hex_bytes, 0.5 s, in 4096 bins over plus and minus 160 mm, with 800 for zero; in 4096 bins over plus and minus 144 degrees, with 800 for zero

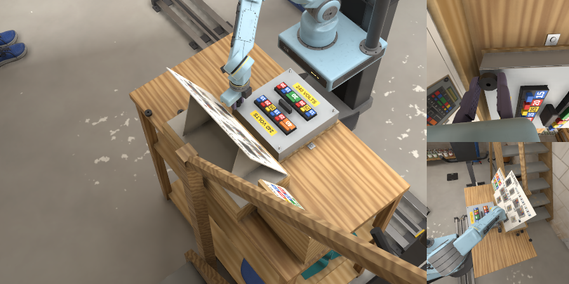R -3 1528 1144, 0 100 0, 69 0 72, 27. Base. Camera 1613, -5 84 54, 100 6 0

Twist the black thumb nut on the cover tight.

7797BF8028057FBB36FFF800800800
